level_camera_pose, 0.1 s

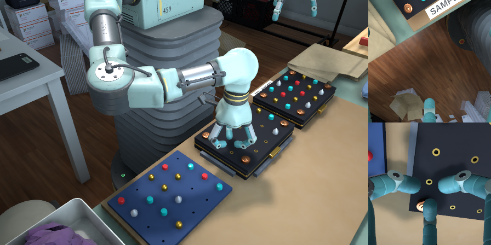R 128 567 585, 1 100 0, 89 -1 47, 25, tips 0 -20 133, 17 10 133, -17 11 132. L 354 357 1015, 0 100 0, -70 0 -72, 142, tips 0 82 147, 71 -41 147, -71 -41 147. Base. Camera 661, 0 64 76, 100 -1 0
R532642396501600500589499547025t500500500i500500500m500500500 L589589504500600500430500428142t500500500i500500500m500500500 B500500500

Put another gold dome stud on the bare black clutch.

R515642388500600500590500544025 L588589504
